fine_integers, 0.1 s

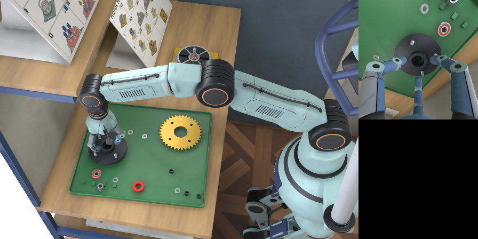R 654 66 76, -1 -1 -100, 100 7 -1, 58, tips 0 -37 146, 32 18 147, -32 19 146. Base. Camera 290 795 1255, 9 -59 -81, -98 -17 1
65409,6595,7590,-21451,-22932,132,5780,0,-3689,14625,3206,1840,14668,-3176,1868,14647,0,0,0

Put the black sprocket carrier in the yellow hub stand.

65408,6595,5890,-21477,-22898,139,5812,0,-3697,14622,3244,1847,14661,-3182,1880,14641,-5,8,0
